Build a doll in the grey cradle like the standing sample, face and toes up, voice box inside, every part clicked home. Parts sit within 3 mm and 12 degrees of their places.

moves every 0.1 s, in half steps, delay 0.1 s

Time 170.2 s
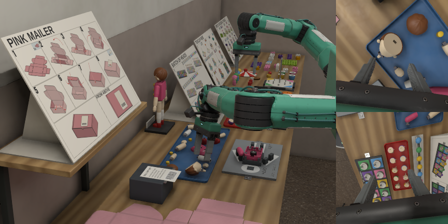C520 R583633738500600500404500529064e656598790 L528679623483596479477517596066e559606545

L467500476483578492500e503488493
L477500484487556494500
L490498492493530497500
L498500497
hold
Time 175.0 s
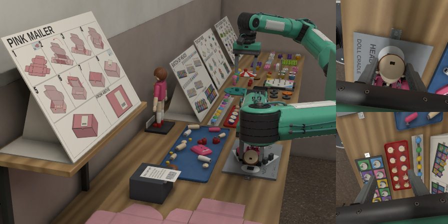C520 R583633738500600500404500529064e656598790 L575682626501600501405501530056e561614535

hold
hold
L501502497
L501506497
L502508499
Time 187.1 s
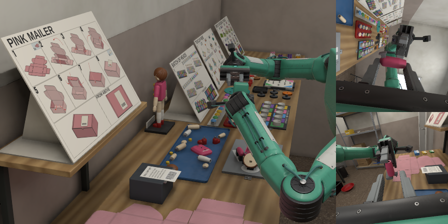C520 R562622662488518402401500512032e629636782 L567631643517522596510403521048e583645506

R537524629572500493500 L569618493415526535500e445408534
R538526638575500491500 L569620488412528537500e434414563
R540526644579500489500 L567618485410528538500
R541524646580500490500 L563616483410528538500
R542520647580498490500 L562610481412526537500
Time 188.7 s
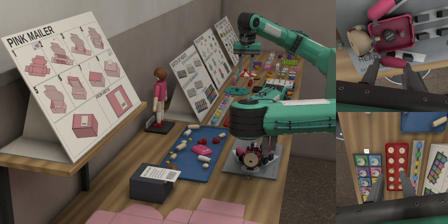C520 R583633738500600500401500513032e650612791 L593681638501600499564500577048e556617553

hold
R502498496
hold
R502498496
R502498496
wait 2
L502502499500498500500
L501506497
L501508497
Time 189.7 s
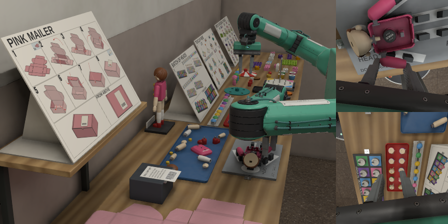C520 R583633737500600500401500513032e650612791 L593681638501600499563500578048e556617553

L501506497
L502506499
L502506499
hold
hold
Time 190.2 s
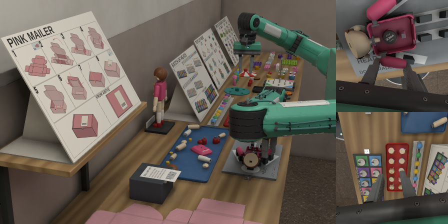C520 R583633737500600500401500513032e650612791 L593683638501600499563500578048e556618553

hold
hold
hold
L502498496
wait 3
L502502499
L502508499
L502510499
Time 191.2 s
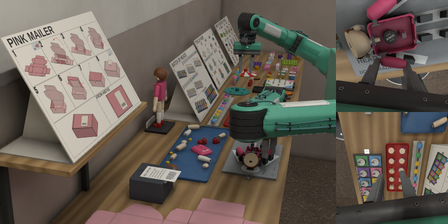C520 R583633737500600500401500513032e650612791 L593684638501600499563500578048e556619553

L502508499501500502500
L502504499
L503500498500500500510
L503498498500500500505
hold
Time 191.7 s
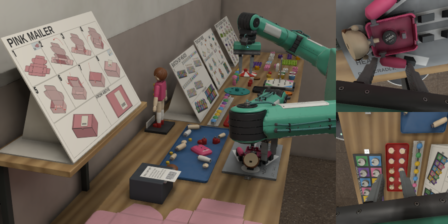C520 R583633737500600500401500513032e650612791 L593685638500600499563500578053e556619553

hold
L501500497
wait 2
L502498499
hold
R499500496 L502494499
R490508485501502502500 L501478497
R475518469501506502500 L498460489500498500500
R451534448500510500500 L486440461500492500500
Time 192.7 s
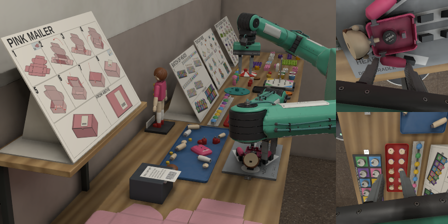C520 R581635736499600500401499514032e647613790 L593682637500600500563500578053e557617552

R432548430500514500500 L473428429500484500500
R421558416500516500500 L462424405500478500500
R417560411500518500500e391514454 L457428394500476500500
R416562412500518500500e393514446 L457430392500474500500
R416562412501518502500 L457430392500474500500
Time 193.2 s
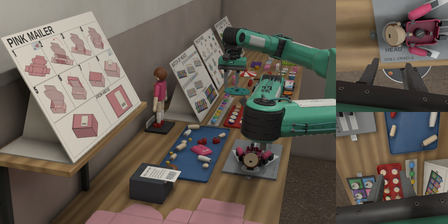C520 R562649716501600500404501527032e621616780 L584664616500600500549500587053e567607522

R414562413499518503500 L458428389500474500500e582472384
R414562413499518503500 L456428390498474501500e584472394
R414562413499518503500 L457430392498474501500
R414564413498518501500 L457430392500474500500
R414562413498518501500 L458432396500476500500
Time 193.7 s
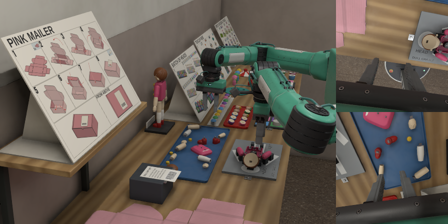C520 R538666693500600500410500543032e596624761 L572646588500600500527500596053e590602494

R415562415499518503500 L462438405498478501500
R417558418501516502500 L472452428497482499500
R423554426501516502500e443518403 L481468453499488498500
R439542444499512503500 L490484478
R460526464499508503500
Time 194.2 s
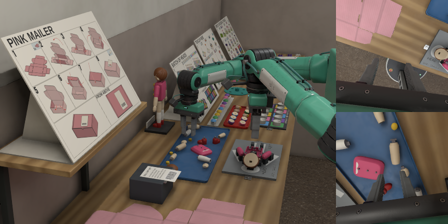C520 R517681672501600500417501556032e581630737 L563633568501600501511499599053e601602486

R483512485
hold
hold
R501498502498500501500
R501498502
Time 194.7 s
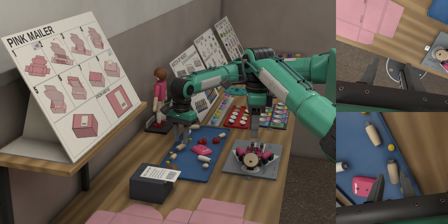C520 R513684668500600499418500558032e580631734 L563633568501600500511500599053e601602486

hold
R502496503 L502498503
R503496508 L503498505
L502498506
hold
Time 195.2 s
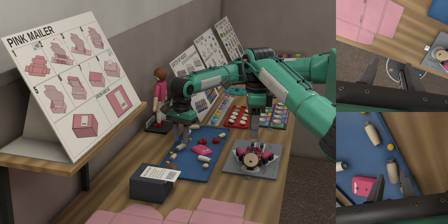C520 R513684669500600499418500558032e580631735 L563633568501600500511500599053e600602486

hold
hold
R501514502
R501530504500502500500
R502536503
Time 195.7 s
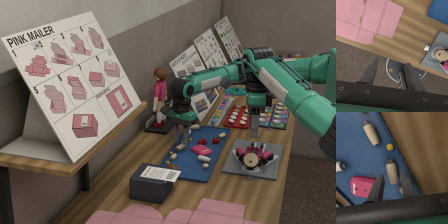C520 R513687669500600499419501558032e580632734 L563633568501600500511500599053e600602486

R501530502
R503518501
hold
R501498502
R501498502500500500468
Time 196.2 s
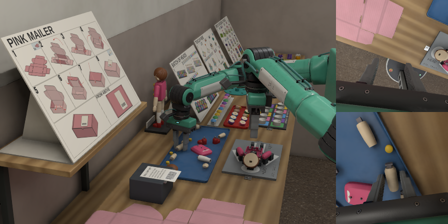C520 R513692670500600499419500558032e580635734 L563633568501600500511500599053e600602486

hold
hold
hold
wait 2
R506480501
R514464500500498500500
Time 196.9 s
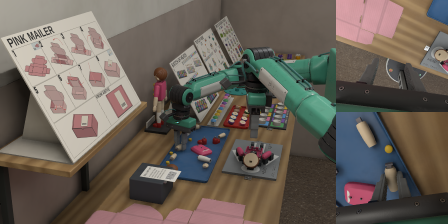C520 R513691669500600499419501558020e580634734 L563633568501600500511500599053e600602486

R551462498501492502500e513484530
R590472491500488500500e520488544
R617478488500484500500 Le500496500
R627480488499482498500
R631482488499482498500
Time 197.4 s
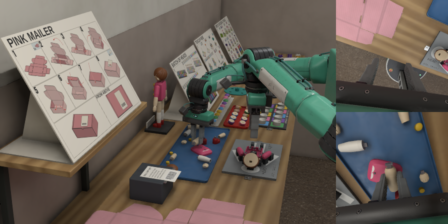C520 R535683667499600500413499549020e586631745 L563633568501600500511500599053e600601486

R632484485501482497500
R632484485501482497500
R632484485501482497500 L503498501
R625484487499482498500
R612488488499484498500e506498506
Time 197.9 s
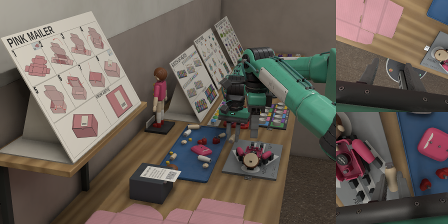C520 R569679663499600500406499534020e591632753 L563633568501600500511500599053e600601486

R581500492501490497500
R547510495502494499500
R521510498
R507504500
hold
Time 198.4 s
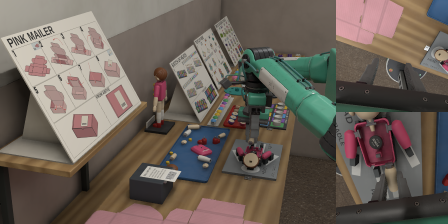C520 R580681662500600500404500529020e591633753 L563633568501600500511500599053e600601486

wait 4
R502500499
hold
hold
hold
R502502503
R501504504
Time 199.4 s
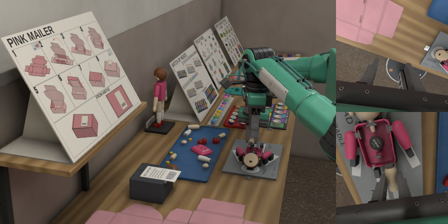C520 R580681661500600500404500529020e591633753 L563633568501600500511500599053e600601486

hold
R501500502
R501502502
R503504501
R503506501
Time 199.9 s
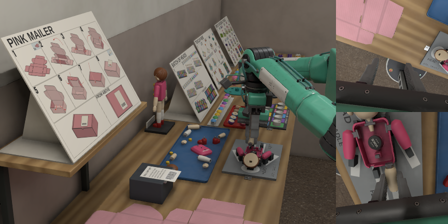C520 R580682662500600500404500529020e592634753 L563633568501600500511500599053e600601486

R503506501
hold
hold
hold
R501502502
R501506502
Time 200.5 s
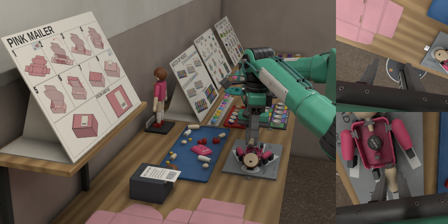C520 R580683662500600500404500529020e592634753 L563633568501600500511500599053e600601486

R501510502
R501508502
R503504501
R503500501498500501510
R503500501498500501505
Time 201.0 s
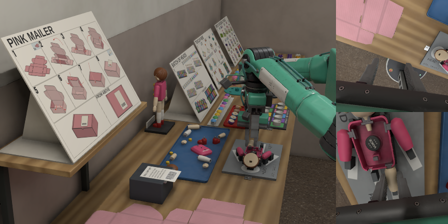C520 R580685662500600500404500529020e592635753 L563633568501600500511500599053e600601486

hold
hold
hold
hold
R501480502
R496464508500502500500
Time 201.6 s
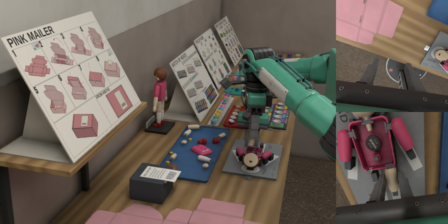C520 R580684662499600500404500529025e592635753 L563633568501600500511500599053e600601486

R475460531500516500500
R452470558500532500500
R433486580500544500500
R424502591500550500506
R420510596500552500500
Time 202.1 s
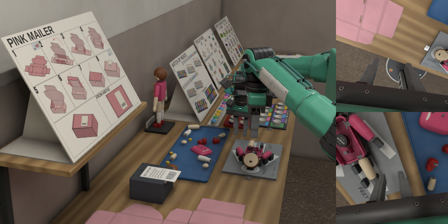C520 R566678677500600500417500556031e600631763 L563633569501600500511500599053e600601486

R420512596500552500500e539494537
R420512596500552500500e531492530
R418512594501552502500
R417512596501552502500
R418510594501552502500
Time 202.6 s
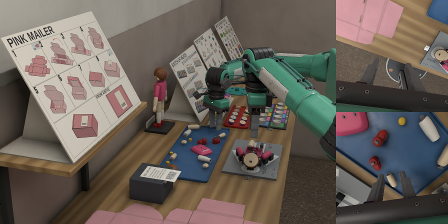C520 R544682703500600499452501588031e608630770 L563633569501600500511500599053e600601486

R424510588501548502500
R431508581501544502500
R447506561501534502500
R466504539501522502500
R485502517501510502500
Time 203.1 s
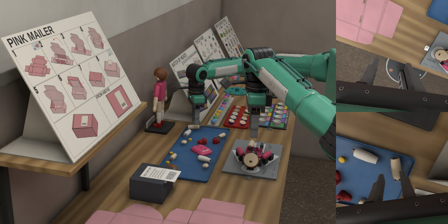C520 R528684722500600499485501599031e608631770 L563633569501600500511500599053e600601486

hold
hold
hold
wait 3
R503498498
hold
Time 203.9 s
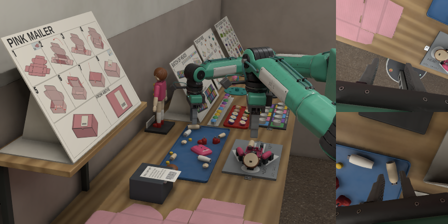C520 R528684722499600500487500599031e608631770 L563633569501600500511500599053e600601486

R502498499
hold
R501500502
R501512502
R504526502e499504498
R503534501
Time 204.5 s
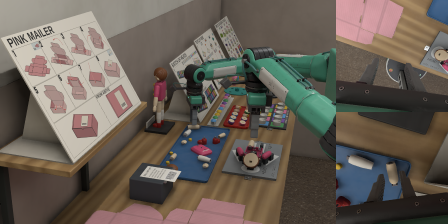C520 R528687722499600500487500599031e608632770 L563633569501600500511500599053e600601486

R501530502
R502518499
hold
hold
R503498501500502500469
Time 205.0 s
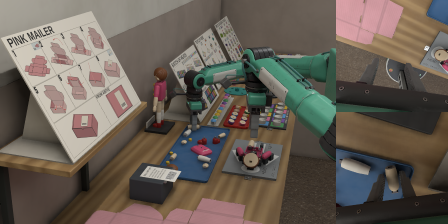C520 R528691722499600500487500599031e608633770 L563633569501600500511500599053e600601486

hold
hold
hold
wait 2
R503480498501494502500
R509464492501484502500
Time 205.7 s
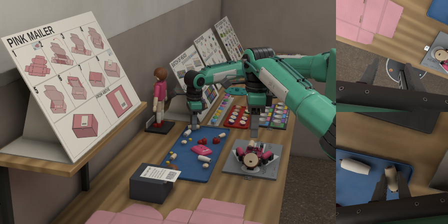C520 R528690722499600500486500599020e608633770 L563633569501600500511500599053e600601486

R525462476500454500500
R540474462499424498500
R547482455500408500500
R549486451500406500500e502490503
R549488451500406500500e498486501
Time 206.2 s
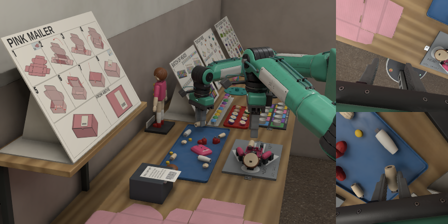C520 R537684712499600500429499570020e610630772 L563633569501600500511500599053e600601486

R549490451499404498500
R547490452499404498500
R549488451500404500500
R549488451500404500500
R550488453500406500500
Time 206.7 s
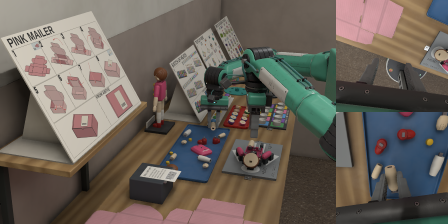C520 R550681699499600500400499490020e609629771 L563633569501600500511500599053e600601486

R549490454499406498500e486490490
R547490452500404500500
R547488452500404500500
R550488453500406500500
R550488453500406500500
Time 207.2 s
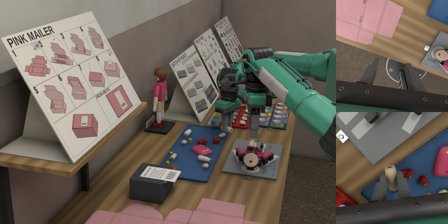C520 R562679687499600500443499418020e605627769 L563633569501600500511500599053e600602486

R547488452500404500500
R547488452499404498500e474492474
R547490452499406498500e474492474
R549490451500406500500e472492475
R550490453500404500500
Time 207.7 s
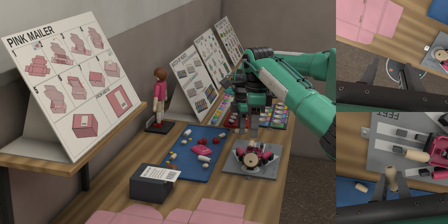C520 R574676674499600500527500404020e599625763 L563633569501600500511500599053e600601486

R549488454500404500500
R547488452499406498500
R549490454499406498500
R545496456500412500500
R532514469500438500500
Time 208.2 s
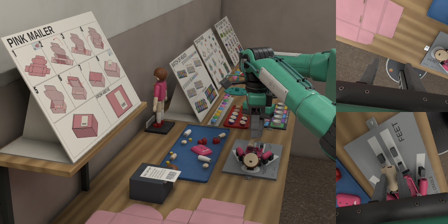C520 R586674661500600500590501457020e590625753 L563633568501600500511500599053e600601486

R519528485499468498500
R508524497497488499500
hold
hold
hold
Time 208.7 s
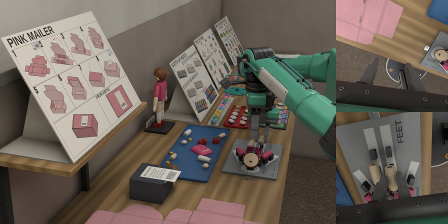C520 R589679659500600499596500471020e589628751 L563633568501600500511500599053e600601486

hold
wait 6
R502504503
R502508503
R502510503
R502510503
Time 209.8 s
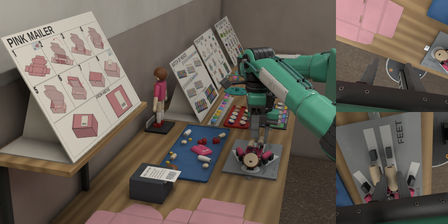C520 R589680659500600499596500471020e590628752 L563633568501600500511500599053e600601486

R504506502
R504502502
R503502501
R501504502
R501506502
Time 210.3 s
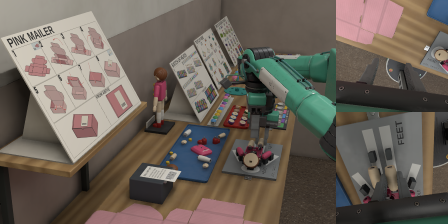C520 R589682659500600499596500471020e590629752 L563633568501600500511500599053e600601486

R501506502
hold
hold
R503498501
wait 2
R503502501500504500500
R504506499500508500500
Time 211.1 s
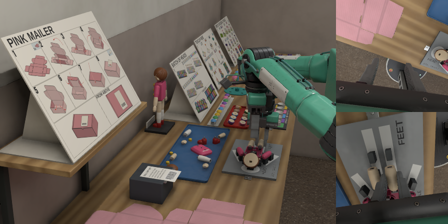C520 R589683659500600499596500471020e590630752 L563633568501600500511500599053e600601486

R504510499500510500500
R503508501500510500500
R503504501
R503500501501502502510
R503500501501500502504
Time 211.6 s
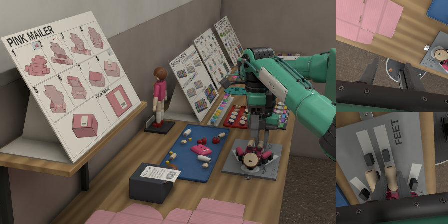C520 R589685659500600500593500464022e590631752 L563633568501600500511500599053e600601486

hold
R499498503500496500500
R499498503500492500500
R498498501500490500500
R498500501500492500500
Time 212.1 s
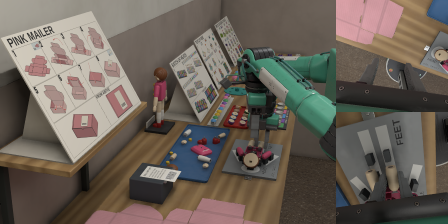C520 R589685659500600500595500467024e590631752 L563633568501600500511500599053e600601486

R501500502500494500500e501494504
Re501494504
hold
R503498501
hold
